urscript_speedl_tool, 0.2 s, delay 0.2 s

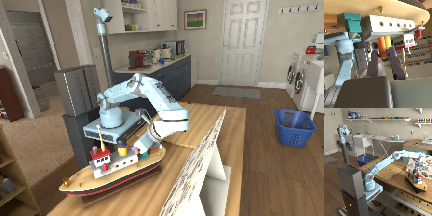R -112 377 567, -72 63 29, -39 -2 -92, 21. Base. Camera 1390, -2 39 92, 100 6 0

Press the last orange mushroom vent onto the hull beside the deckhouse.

speedl(in_tool([0.043, 0.002, 0.030, 0.00, 0.00, 0.00]), a=5)
rq_move(255)
set_base([0.000, 0.000, 0.00])
